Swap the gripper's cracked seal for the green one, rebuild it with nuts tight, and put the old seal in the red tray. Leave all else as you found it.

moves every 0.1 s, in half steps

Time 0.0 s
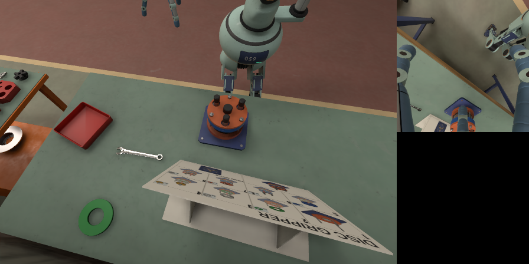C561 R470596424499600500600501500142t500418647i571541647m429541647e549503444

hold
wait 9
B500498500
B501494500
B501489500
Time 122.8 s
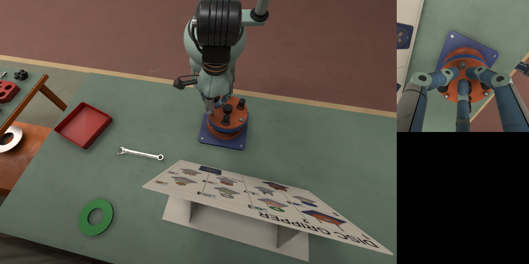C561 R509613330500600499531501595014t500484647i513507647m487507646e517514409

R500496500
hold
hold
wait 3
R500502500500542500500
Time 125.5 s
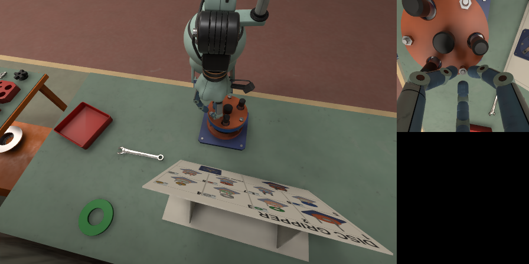C561 R509619330500600499431499428019t500482647i515509647m485509647e517515406

R500528500500514500500t500506500i495497500m505497500
R500518500
Rt500506500i494497500m505497500
Rt500502499i497499499m502498499
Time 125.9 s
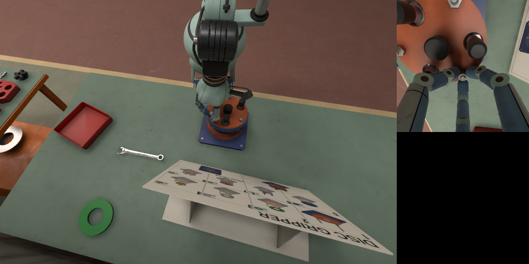C561 R509623329500600499426499432012t500486648i512507648m488507648e517516405

Rt500505497i493496496m506496496
Rt500506497i492495495m508495495
R500502500500492500500m507496496
R500500500500456500500
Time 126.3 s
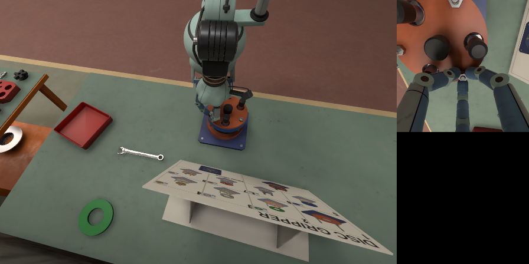C561 R509623329500600499427499432010t500487647i511507647m489506647e517516405

R500500500500414500500
R500500500500396500500i494495497
R500500500500392500500
R500500500500392500500i496494497m508499497
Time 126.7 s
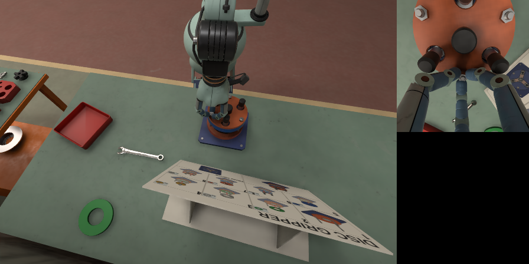C561 R509623330500600499491499400009t500488647i509509647m487504646e517516405

R500500500500392500500i497492497m509501497
R500500500500392500500t500505497i498490496m509503497
R502500501502392501500
R501500503502392501500
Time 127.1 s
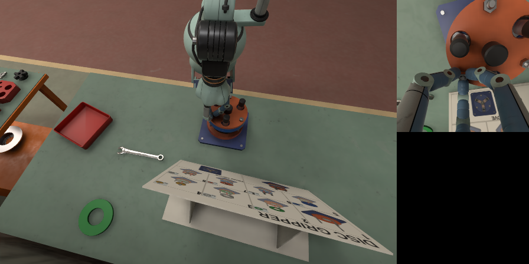C561 R509623330500600499566499425009t500488646i510506646m489507646e517516405

R500500500500390500500
R500500500500392500500
R500500500500390500500i496495498m508498497
R501500498500390500500i496499499m506494497
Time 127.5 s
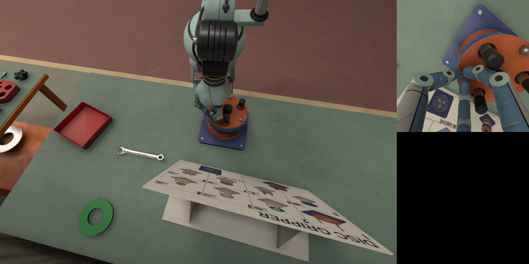C561 R509623330500600499600500496009t500487646i511503646m490509646e517516405

R501500498500390500500
R500500500500392500500
R500502500498392499500i495496497m507498497
R500502500500392500500
